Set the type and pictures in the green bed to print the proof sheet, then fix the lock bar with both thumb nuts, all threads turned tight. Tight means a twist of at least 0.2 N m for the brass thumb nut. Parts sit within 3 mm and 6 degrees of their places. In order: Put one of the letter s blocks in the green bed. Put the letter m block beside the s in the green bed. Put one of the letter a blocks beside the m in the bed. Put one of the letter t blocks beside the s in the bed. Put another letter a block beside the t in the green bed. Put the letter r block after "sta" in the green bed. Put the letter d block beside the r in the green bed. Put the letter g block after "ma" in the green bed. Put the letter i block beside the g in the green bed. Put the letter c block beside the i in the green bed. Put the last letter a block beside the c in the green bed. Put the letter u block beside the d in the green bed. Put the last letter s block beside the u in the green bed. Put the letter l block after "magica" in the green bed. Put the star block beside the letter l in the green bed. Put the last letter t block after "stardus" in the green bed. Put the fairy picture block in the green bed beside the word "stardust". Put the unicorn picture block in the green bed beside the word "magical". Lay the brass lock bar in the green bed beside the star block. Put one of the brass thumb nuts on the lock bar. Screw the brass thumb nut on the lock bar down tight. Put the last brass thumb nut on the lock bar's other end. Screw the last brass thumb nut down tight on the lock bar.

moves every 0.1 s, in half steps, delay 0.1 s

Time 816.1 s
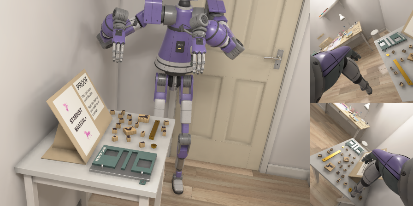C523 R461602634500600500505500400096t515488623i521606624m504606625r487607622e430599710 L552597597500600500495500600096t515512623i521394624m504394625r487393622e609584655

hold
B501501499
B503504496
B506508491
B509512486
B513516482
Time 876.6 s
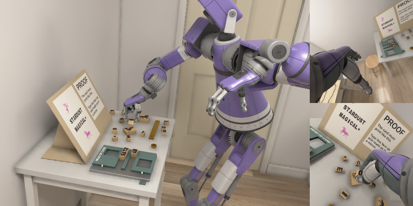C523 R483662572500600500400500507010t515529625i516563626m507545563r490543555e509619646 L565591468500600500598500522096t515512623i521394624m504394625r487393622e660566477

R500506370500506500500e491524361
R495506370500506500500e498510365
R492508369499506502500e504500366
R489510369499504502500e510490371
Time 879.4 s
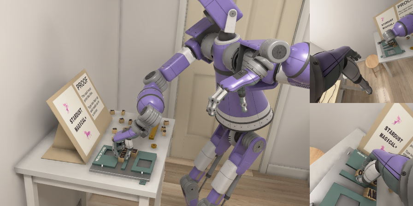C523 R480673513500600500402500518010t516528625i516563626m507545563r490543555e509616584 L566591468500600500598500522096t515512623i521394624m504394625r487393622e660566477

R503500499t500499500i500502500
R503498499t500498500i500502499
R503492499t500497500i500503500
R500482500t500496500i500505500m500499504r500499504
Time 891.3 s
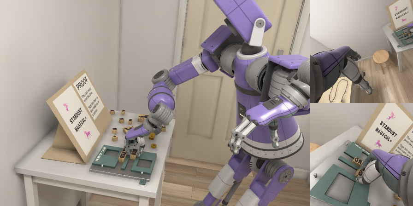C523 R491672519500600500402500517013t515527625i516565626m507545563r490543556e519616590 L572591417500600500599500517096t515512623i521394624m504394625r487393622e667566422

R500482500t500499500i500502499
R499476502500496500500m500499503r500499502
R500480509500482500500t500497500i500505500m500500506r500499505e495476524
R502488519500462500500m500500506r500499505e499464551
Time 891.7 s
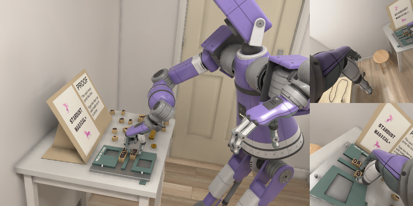C523 R491669519500600500401500515015t515526625i516567625m507544565r490543557e518615591 L572591417500600500599500517096t515512623i521394624m504394625r487393622e667566422

R505490536500436500500t500497500i499503500m500500506r500499505e511446586
R507490548500412500500m499499505r500499505e524426613
R507490557500402500500m499499504r500499504e536412616
R509492563498402499500m500500502r500499503
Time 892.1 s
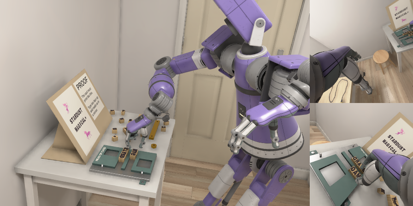C523 R492667527500600501406500466020t515523625i515571625m506543572r490541563e520605607 L572591417500600500599500517096t515512623i521394624m504394625r487393622e667566422

R509494563498412499500m500500502r500499502
R507496557498426499500
R506498555499436497500
R505498558499446497500
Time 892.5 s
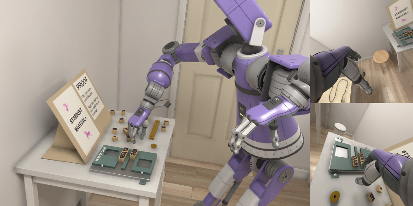C523 R495666539500600501442501419020t515522625i515571625m506543574r490540566e528589624 L573591417500600500599500517096t515512623i521394624m504394625r487393622e667566422

R506498563498454499500
R507500566498458499500
R506502568500460500500
R509506585500472500500
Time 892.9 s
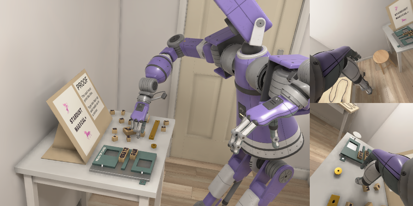C523 R496666553500600500471500404020t515522625i515571625m506543574r490540566e534581630 L573591417500600500599500517096t515512623i521394624m504394625r487393622e667566422

R514510598
R513512587498504499500
R508512560500512500500
R504510533500510500500
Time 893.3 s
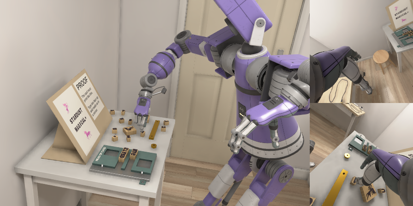C523 R499668570500600500477500403020t515522625i515571625m506543574r490540566e543577636 L573591417500600500599500517096t515512623i521394624m504394625r487393622e667566422

R501504512500504500500
hold
hold
hold
hold
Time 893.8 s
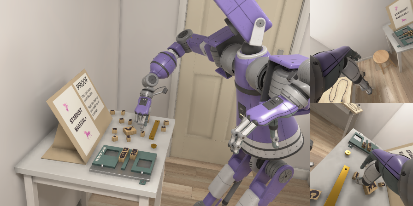C523 R499668573500600500474500404020t515522625i515571625m506543574r490540566e545576637 L572591417500600500599500517096t515512623i521394624m504394625r487393622e667566422

R499500497
R500500496
hold
hold
hold
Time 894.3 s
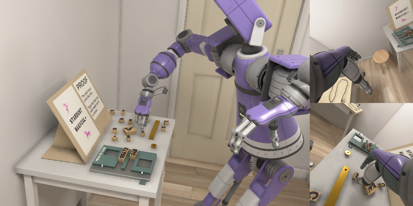C523 R499668572500600500474500404020t515522625i515571625m506543574r490540566e545576637 L572591417500600500599500517096t515512623i521394624m504394625r487393622e667566422

R501518503
R500534504
R501536503
R500526500t500503500i500497500
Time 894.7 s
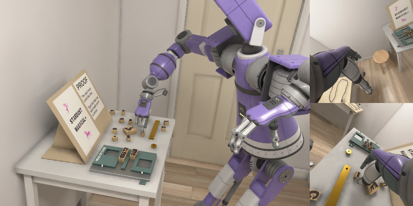C523 R499672573500600500474500404020t515522625i515571625m506543574r490540566e544577636 L573591417500600500599500517096t515512623i521394624m504394625r487393622e667566422

R500516500t500506500i500495500
R498508499i500495500
Rt500505500i500495500
Rt500505500i500495500
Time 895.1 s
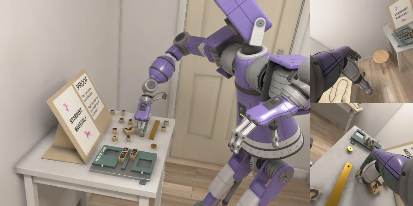C523 R499676573500600500474500404013t515527625i515568625m506543574r490540566e542579635 L572591417500600500599500517096t515512623i521394624m504394625r487393622e667566422

Ri500495500
Rt500502499i500497499
Rt500506498i501493498m500500498r500500499
R500492500t501510497i502489497m500500497r500500497
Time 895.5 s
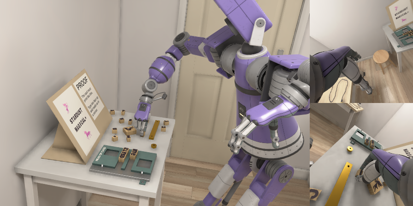C523 R499676573500600500474500404010t515529625i515565626m506543574r490540566e542579635 L572591417500600500599500517096t515512623i521394624m504394625r487393622e667566422

R502482501t501512497i502489497m500500497
R500468500t501512497i502489497m500500497r500500497
R499458497m500500497r500500497
R496462480500492500500m500500497
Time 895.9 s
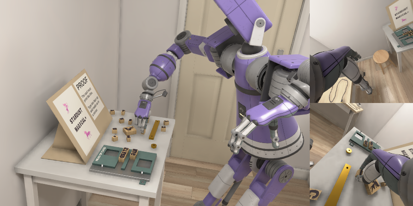C523 R499671573500600500474500404009t515530624i516564625m506543571r490540563e544577636 L572591417500600500599500517096t515512623i521394624m504394625r487393622e667566422

R495470457500486500500m500500497r500500497
R491474424500488500500
R486472402501496498500m500500497r500501497e446516469
R486480397501514498500
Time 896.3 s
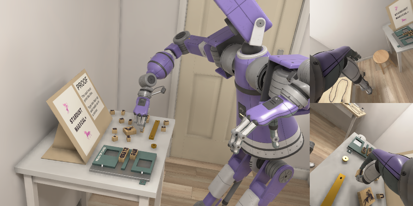C523 R497665562500600500480500402009t515530624i516564625m506543567r490540559e541577635 L572591417500600500599500517096t515512623i521394624m504394625r487393622e667566422

R485486403500530500500m500500497r500501498
R493494416500542500500e464530469
R493494425500550500500t502512497i501489497m500501498r500501499e472542471
R492496436499556502500e479554470
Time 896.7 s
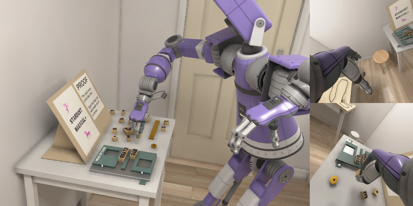C523 R495662543501600501460501409009t515530624i516564625m506543564r490542557e531582627 L572591417500600500599500517096t515512623i521394624m504394625r487393622e667566421

R491498437499562502500e477560462
R490500435499574502500
R488504434499582502500
R491508437499588502500
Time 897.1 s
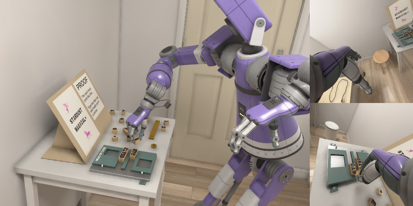C523 R493662529501600500422501437009t516530624i515564625m506544563r490542557e525594619 L573591417500600500599500517096t515512623i521394624m504394625r487393622e667566422

R492510445500588500500
R495514453502584501500e473572388
R495516460502574501500e475550394
R497512470502556501500e483532418
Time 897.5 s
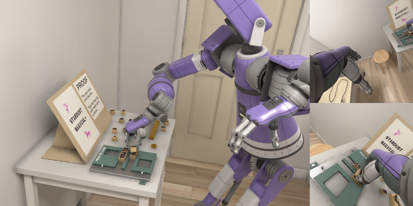C523 R491664518500600499400500493009t516530624i515564625m506544563r490542557e519610599 L572591417500600500599500517096t515512623i521394624m504394625r487393622e667566421

R499508484503536499500e493520447
R501506494
hold
R500502500502500501500
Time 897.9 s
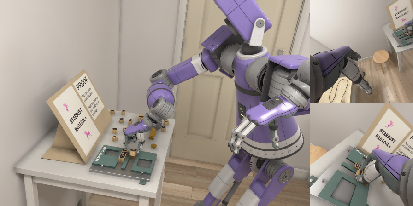C523 R491665514500600500401500515009t516530624i515564625m506544563r490542557e516615587 L572591417500600500599500517096t515512623i521394624m504394625r487393622e667566421

R500500500
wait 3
R499500502
hold
hold
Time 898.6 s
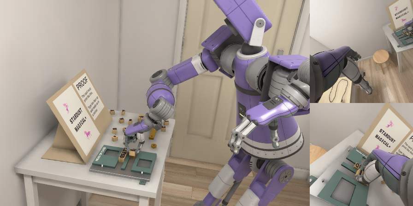C523 R491665514500600500401500515009t516530624i515564625m506544563r490542557e516615586 L572591417500600500599500517096t515512623i521394624m504394625r487393622e667566422

R500514500
R497528501
R498530499500498500500
R500526500
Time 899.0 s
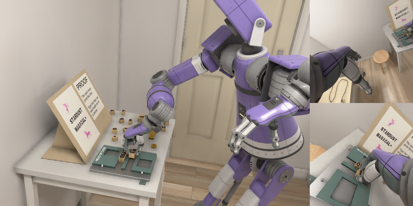C523 R490669515500600500401500515009t516530624i515564625m506544563r490542557e517616587 L572591417500600500599500517096t515512623i521394624m504394625r487393622e667566422

R502518501
R501512503
hold
R500504504
